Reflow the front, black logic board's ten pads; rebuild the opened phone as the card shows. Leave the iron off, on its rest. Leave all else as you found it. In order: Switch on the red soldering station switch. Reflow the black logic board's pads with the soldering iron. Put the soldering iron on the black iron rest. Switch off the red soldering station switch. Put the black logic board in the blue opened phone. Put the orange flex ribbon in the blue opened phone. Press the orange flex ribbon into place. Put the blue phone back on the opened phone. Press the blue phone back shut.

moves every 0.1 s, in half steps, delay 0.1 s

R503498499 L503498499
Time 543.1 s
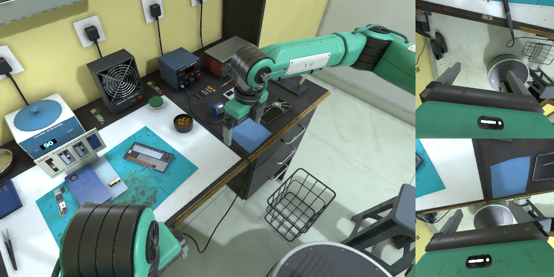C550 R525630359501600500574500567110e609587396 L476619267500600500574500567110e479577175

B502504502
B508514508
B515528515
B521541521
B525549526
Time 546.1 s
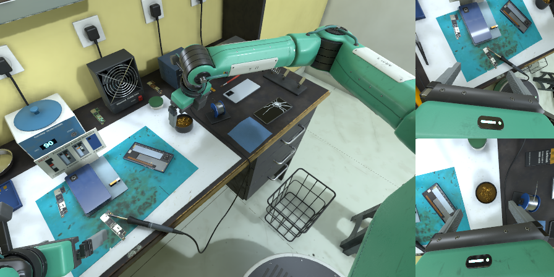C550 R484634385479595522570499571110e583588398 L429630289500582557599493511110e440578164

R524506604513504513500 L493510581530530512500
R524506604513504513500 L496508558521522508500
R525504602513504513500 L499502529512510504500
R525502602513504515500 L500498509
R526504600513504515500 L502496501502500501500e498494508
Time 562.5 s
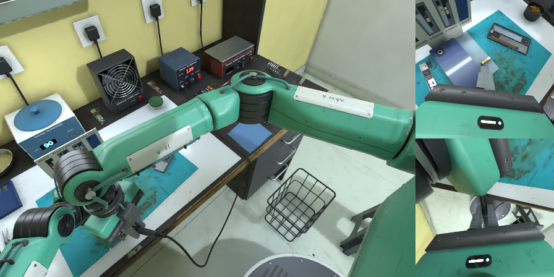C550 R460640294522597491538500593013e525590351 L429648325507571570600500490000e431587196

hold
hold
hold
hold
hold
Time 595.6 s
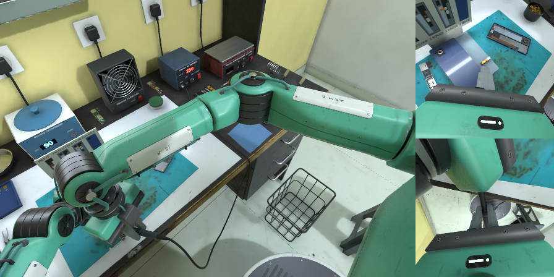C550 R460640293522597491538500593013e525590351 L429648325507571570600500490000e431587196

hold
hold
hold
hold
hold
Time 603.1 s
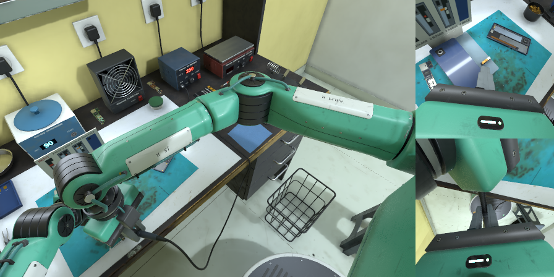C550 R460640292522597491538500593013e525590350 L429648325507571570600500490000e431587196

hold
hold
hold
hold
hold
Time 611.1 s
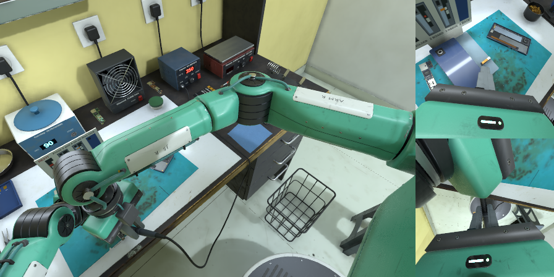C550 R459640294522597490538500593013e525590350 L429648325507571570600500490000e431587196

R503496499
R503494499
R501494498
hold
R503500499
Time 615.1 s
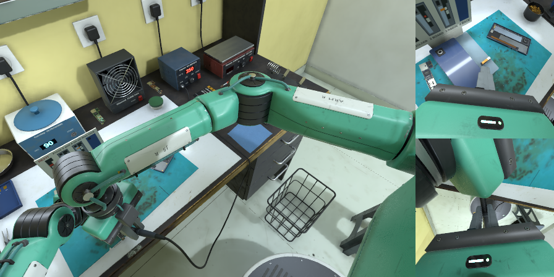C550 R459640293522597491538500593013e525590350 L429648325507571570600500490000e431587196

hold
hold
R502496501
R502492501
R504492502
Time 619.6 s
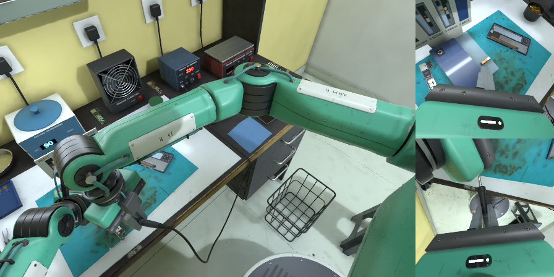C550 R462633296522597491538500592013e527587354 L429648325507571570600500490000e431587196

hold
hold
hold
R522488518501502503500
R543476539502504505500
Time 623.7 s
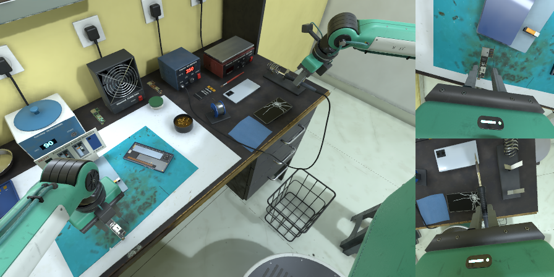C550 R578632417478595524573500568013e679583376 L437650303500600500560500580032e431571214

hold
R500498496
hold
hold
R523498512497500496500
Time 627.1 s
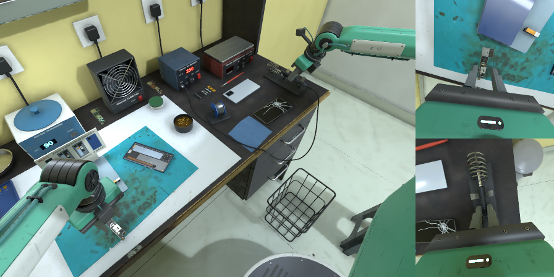C550 R584649446475593527574500568013e674584380 L437650303500600500560500580032e431571214

hold
R501498498500500500500
hold
hold
hold
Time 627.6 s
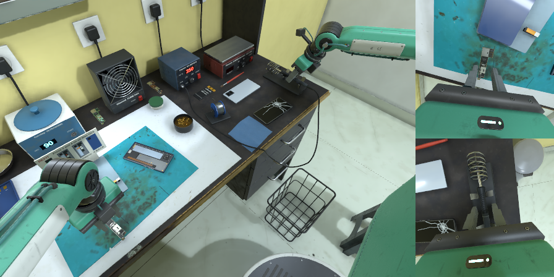C550 R584649446475593527573500568034e675584380 L437650303500600500560500580032e431571214

hold
hold
hold
hold
hold
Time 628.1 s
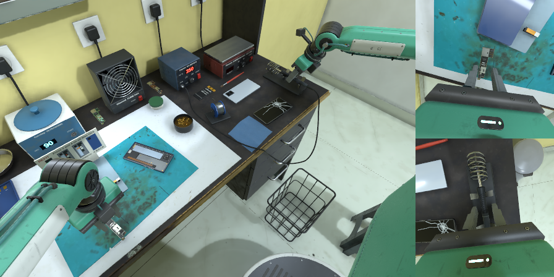C550 R584649446475593527573500568034e675584380 L437650303500600500560500580032e431571214

hold
hold
hold
hold
hold
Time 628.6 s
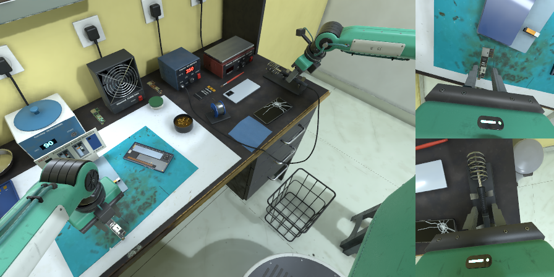C550 R584649446475593527573500568034e675584380 L437650303500600500560500580032e431571214

R499468497
R495440497
R478430496
R454438493500500500466
R421458492
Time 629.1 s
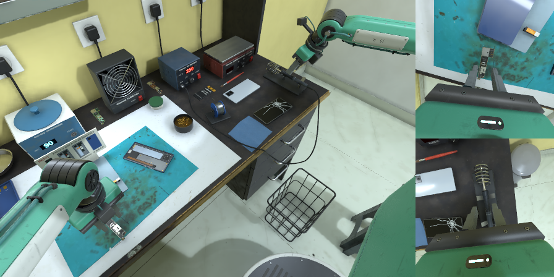C550 R581638445475593527573500568032e674584380 L437650303500600500560500580032e431571214

R398480490e424504549 Le501500503
R385490488
R387488489502502501500
R390492488
R390490488
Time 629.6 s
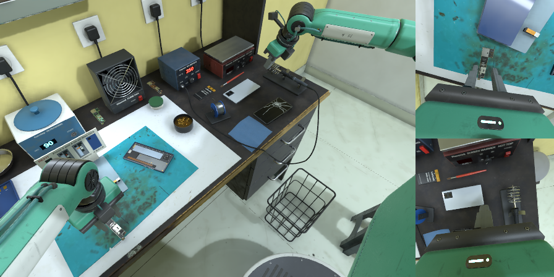C550 R553633443475593527574500567000e655585392 L437650303500600500560500580032e432570214

R385490488
R385490488
R387490489502502501500e395494524
R389492490
R392496493
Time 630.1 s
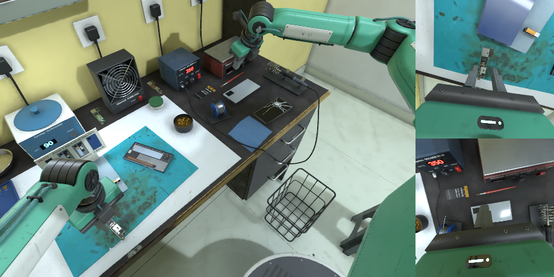C550 R520631441475593528574500567000e623585401 L437650303500600500560500580032e432571214

R400506499
R412524516
R424544532
R441558542
R455562547 L501498498
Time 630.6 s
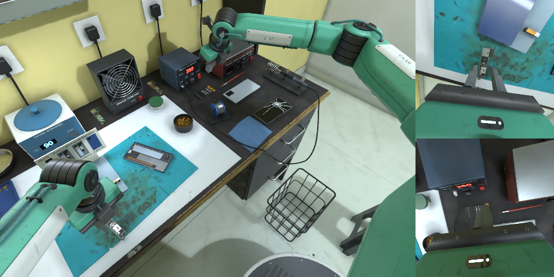C550 R499638445476593527574500567000e603587401 L437650303500600500560500580032e432571213

R472556533
R490546515
R500536504
R500528504
R497516505
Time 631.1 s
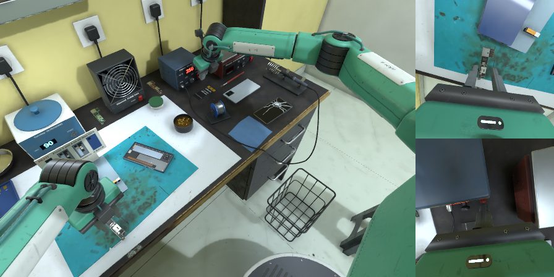C550 R493651452475593528575500567000e593594400 L437650303500600500560500580032e432571213

R495506506
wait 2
R500496500
hold
R501494498 L501502498
R506486492 L499518497
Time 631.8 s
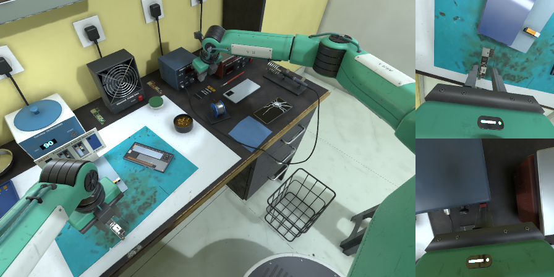C550 R492653453475593527574500567000e591595399 L437650303500600500560500580032e432571213

R512474486 L496532498
R514446480502500501500 L498532499500502500500
R511426474504500504540 L501522498
R503438448513500513540 L502510496
R500466424522500520540
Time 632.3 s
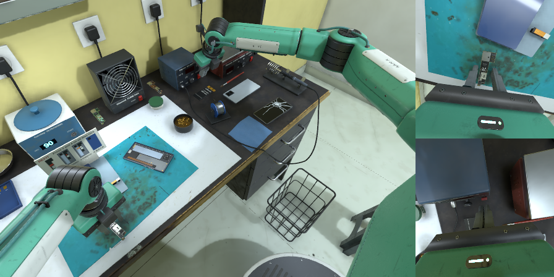C550 R494643449474592529574500567012e597591401 L436657303500600500561500579032e431574214

R497484425522500520540
R496490445515500514537
R498496468507500508500
hold
hold
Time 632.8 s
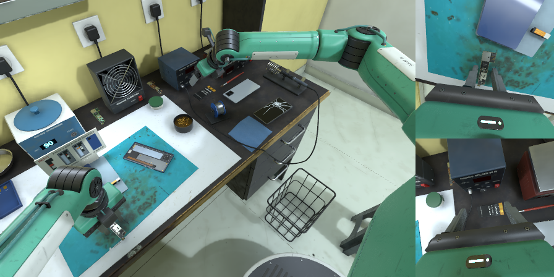C550 R494638434462582543575500566089e608590402 L436657303500600500561500579032e431574214

hold
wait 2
R500500500
R502500501
hold
hold
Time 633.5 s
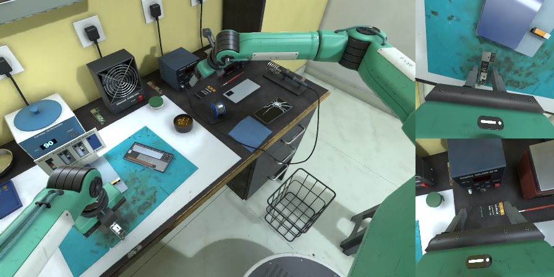C550 R494638434462582542575501566089e608591402 L436657303500600500561500579032e431574214

hold
L501500498500500500483
L501498498
hold
hold
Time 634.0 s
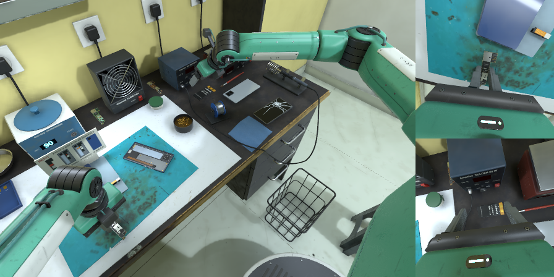C550 R494638434462582542575501566089e608591402 L436657303500600500561501579018e431574215

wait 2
R517488479499500497500 L501476498
R536478460495500493500 L502456501500506500500
R553466439491500491500 L507462513500524500500e503482513
R562462428487500489500 L513482524500542500500
R567460424486500488500 L514494531500552500500
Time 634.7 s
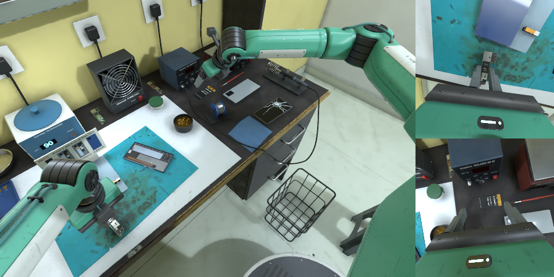C550 R501634427465585539575500566089e613588402 L437651304500600500567500574018e432571215

R568460422486500488500 L514498534502556501500
R570458421486500488500 L514500534502558501500
R567460424487500489500 L515500532502558501500e505502538
R553468439489500490500 L514498534500558500500
R537476456493500492500 L514496534500558500500
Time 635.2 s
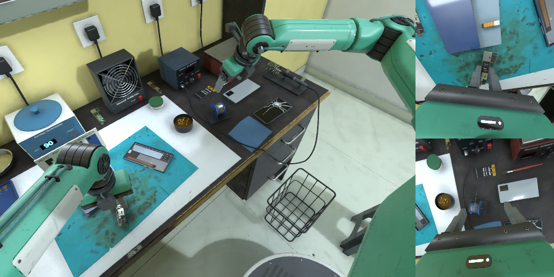C550 R518624407474592529575500567089e625583401 L440651313500600500595500532018e432572223

R521488477496500496500 L513500533500556500500
L514500531502556501500
L515498532502558501500e508508538
L515498532502558501500e509504536
L513498533502556501500e510506538
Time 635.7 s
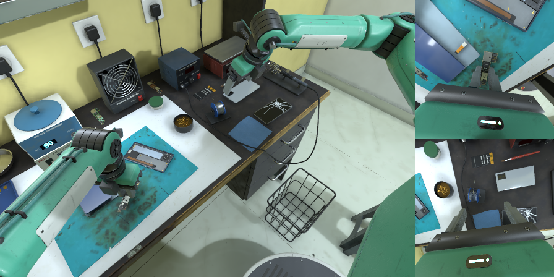C550 R524622401477594526575500567089e627582401 L444650323500600500598500479018e434574232

L513498533500558500500e511506537
L515498532500558500500
L515498532502558501500
L514498531502558501500
L515498532502558501500
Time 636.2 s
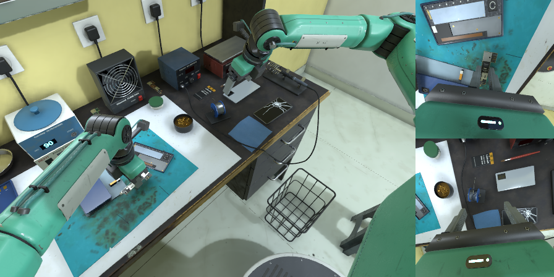C550 R524622401477594526575500567089e627582401 L447650332500600500574500432018e437575241

L513500533500558500500e515506537
L513498533500556500500
L514496531502556501500
L515498532502558501500
L515498532502558501500
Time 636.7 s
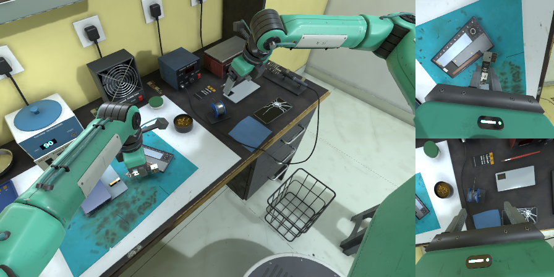C550 R524622401477594526575500567089e627582401 L451650341500600500529500404018e440577250

L514500531502556501500e519506538
L514500531502556501500
L512496530500554500500
L511498523500546500500
L509498518502534501500
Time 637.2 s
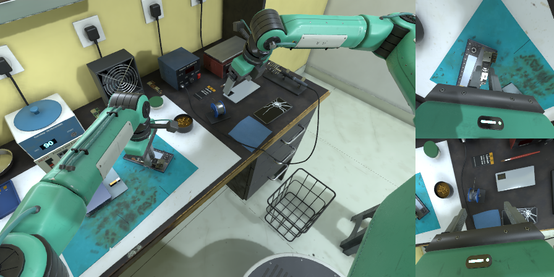C550 R524622401477594526575500567089e627582401 L454651350501600500477500403018e445579259

L504498506502516501500
L502498501500506500500
hold
hold
L500510496
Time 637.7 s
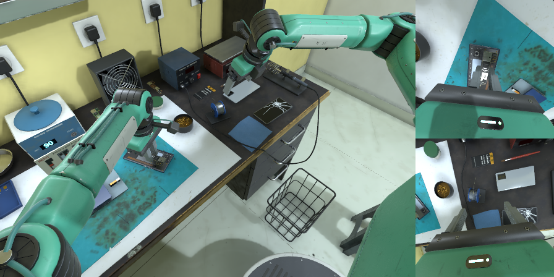C550 R524622401477594526575500567089e627582401 L455651353500600500462500407018e446580261

L499522493500498500500
L499524493
L500514496
L501506498
Le504498506
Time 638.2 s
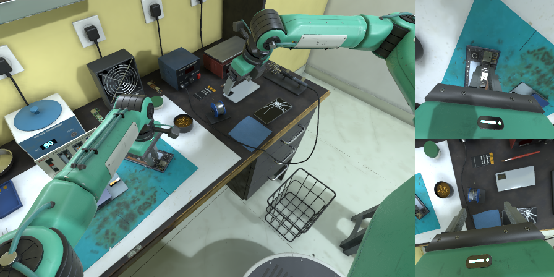C550 R524622401477594526575500567089e627582401 L455655352500600500463500407018e446583261

hold
hold
hold
hold
L501496498
L501496498500500500510
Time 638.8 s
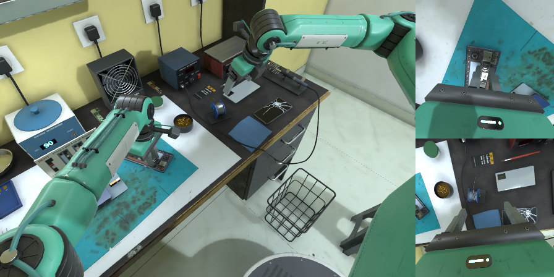C550 R524622401477594526575500567089e628581401 L455655352500600500463500407018e446582261

L499496497500500500506
hold
hold
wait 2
L502478496502496501500
L500462496502488501503
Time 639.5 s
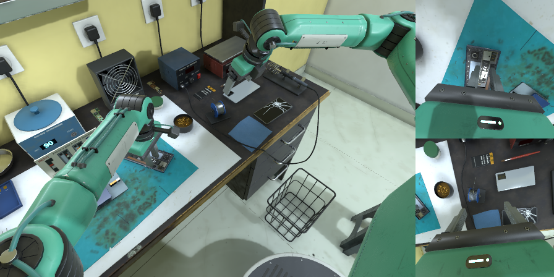C550 R524622401477594526575500567089e627581401 L455655352500600499463500407024e446582261

L495470493500470500500
L491490491498452499500
L489500490500444500500e499494497
L489498490500442500500
L489496490500442500500
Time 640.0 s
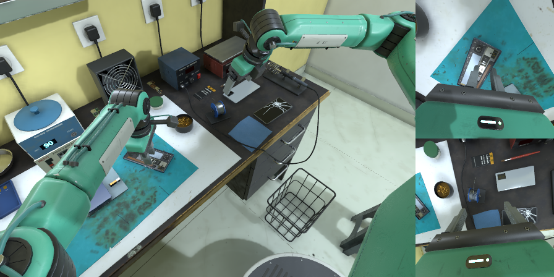C550 R524622401477594526575500567089e627582401 L454650351500600500494500400027e445579260

L489496490500442500500
L490498488500442500500
L490498488500442500500e497498496
L489498490500442500500e498496495
L489498490500442500500e498496495
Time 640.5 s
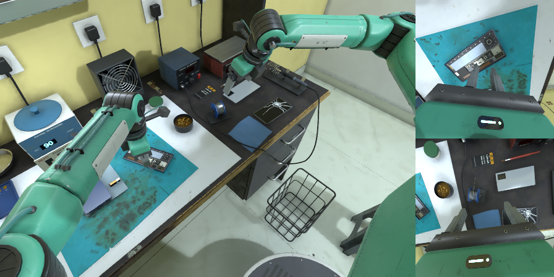C550 R524622401477594526575500567089e627582401 L451650349500600500546500411027e444578257

L489500490500442500500e498498495
L489498490501442498500
L490498488501442498500
L489498490500440500500
L489498490498442499500
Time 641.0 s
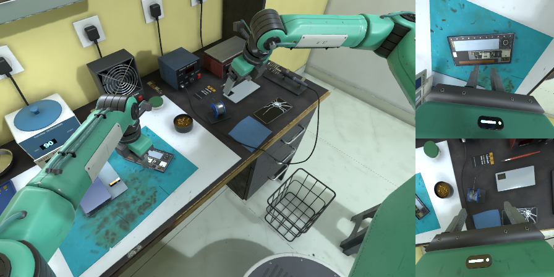C550 R524622401477594526575500567089e628581401 L448650347500600500585500447027e443577255

L489498490498442499500e501492498
L489498490500442500500
L489496490500442500500
L490496488500442500500
L490498488500442500500
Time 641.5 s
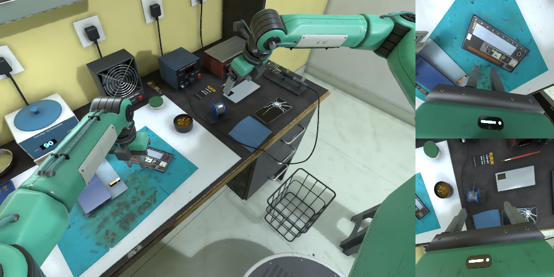C550 R524622401477594526575500567089e628582401 L445650345500600500600500499027e442576254

L489498490500442500500e499496497
L489498490500442500500e500494500
L489496490500442500500e499496497
L490500488500442500500e498500495
L489498490500442500500e499500497
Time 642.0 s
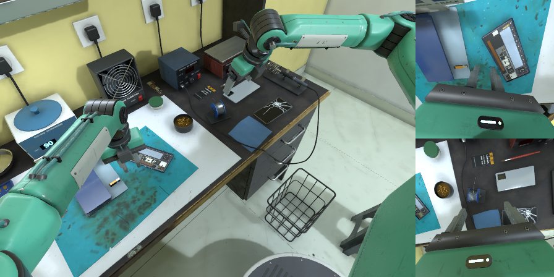C550 R524622401477594526575500567089e628581401 L442650343500600500586500551027e441574252

L489498490500442500500e499500497
L489496490500442500500e499498497
L490498488500442500500e499496497
L489498490500440500500
L489498490500442500500
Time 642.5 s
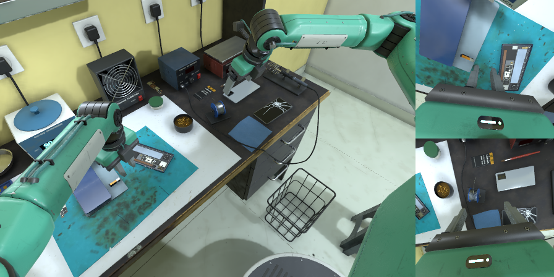C550 R524622401477594526575500567089e628582401 L439650341500600500548500588027e441573250

L489498490500442500500
L489498490500442500500
L489498490500442500500e500496496
L489498490500442500500e501492498
L489498490500442500500e500496496
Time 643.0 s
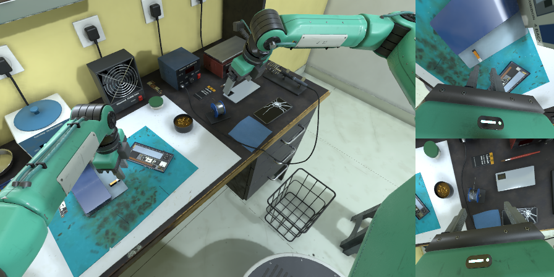C550 R524622401477594526575500567089e628582401 L436650339500600499496501600027e440572248

L490498488500440500500e499498497
L490498488500442500500e500494496
L489496490502444501500
L491498491500454500500
L495498493500468500500
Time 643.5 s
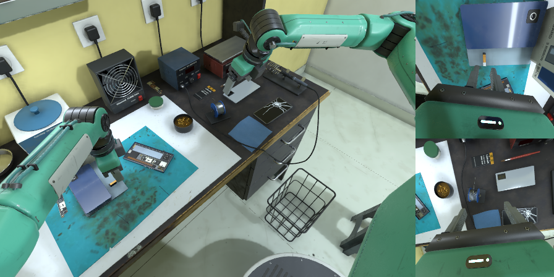C550 R524622401477594526575500567089e628581401 L433650336500600500446500584027e440570247

L497498496500482500500
hold
hold
hold
L502512496
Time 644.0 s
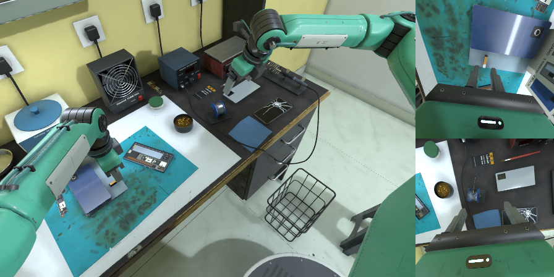C550 R524622401477594526575500567089e628581401 L432649336500600500433500574027e439570246

L500522496501498498500
L500522496
L499514497502498501500
hold
L500502496
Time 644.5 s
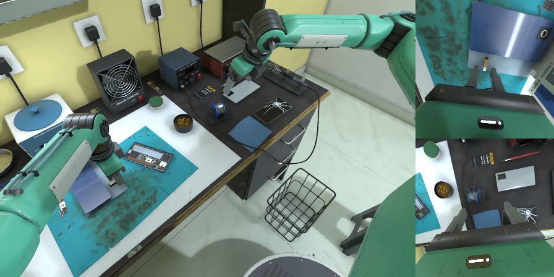C550 R523622401477594526575500567089e628581401 L432654336500600500432500574027e439572246

hold
hold
L501498498500500500480
hold
hold
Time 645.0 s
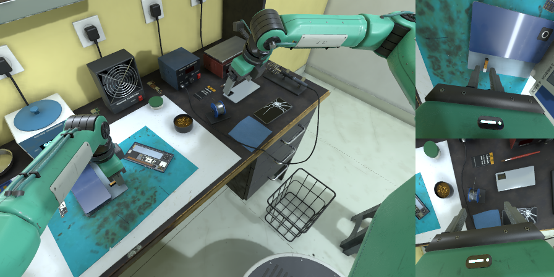C550 R524622401477594526575500567089e628581401 L432654336500600500432500573012e439572246

L501500498
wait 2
L503482499500506500500
L504468502500514500500
L509472504500530500500e505488507
L514490507500548500500e506498514
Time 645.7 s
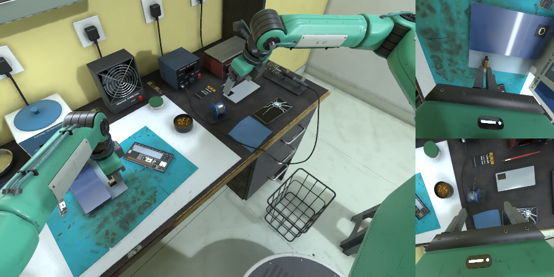C550 R523622401477594526575500567089e628582401 L433651336500600500436500577006e439571246

L518496509500556500500e505508516
L519498512500556500500e505510512
L518498509502558501500e505508513
L518498509502558501500e505508513
L520498510500558500500e506508514
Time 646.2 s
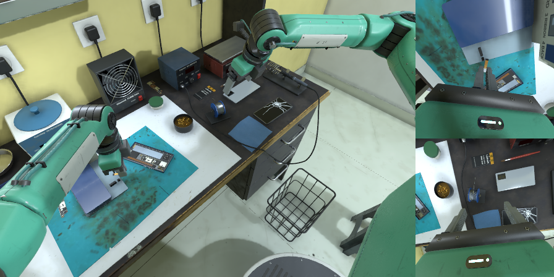C550 R524622401477594526575500567089e628581401 L437650339500600500479500598006e440571249

L520498510500556500500
L518498509500556500500
L516498508500556500500
L517498511500556500500
L517498511500556500500e508506515
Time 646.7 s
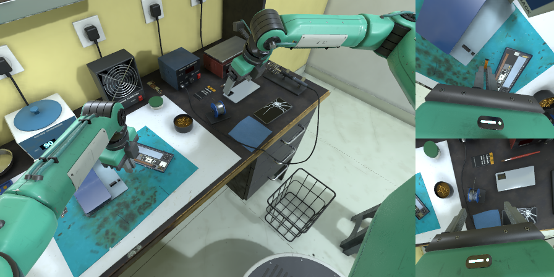C550 R524622401477594526575500567089e628581401 L442650342500600500532500595006e441573251

L520498510500558500500e508506515
L520496510502558501500e507506517
L518498509500558500500e507508513
L516496508500556500500e508504515
L518498509500556500500
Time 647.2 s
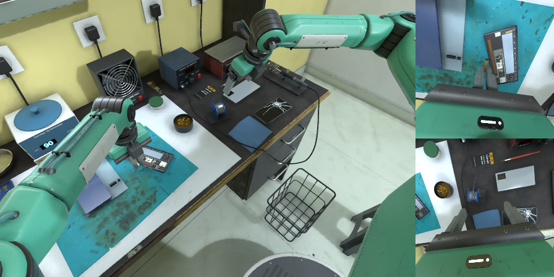C550 R524622401477594526575500567089e628582401 L447650346500600500579500562006e443574255

L519498512502558501500
L519498512500558500500
L518498509500556500500
L518498509500556500500e509502513
L518498509502558501500
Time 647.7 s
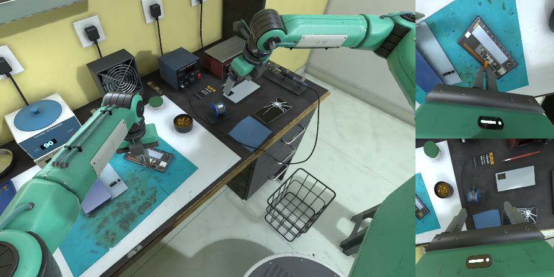C550 R524622401477594526575500567089e627582401 L451650349500600500598500519006e444576258

L517496511502558501500
L518498509500554500500
L513498506500544500500
L509498504500532500500
L506498501500516500500
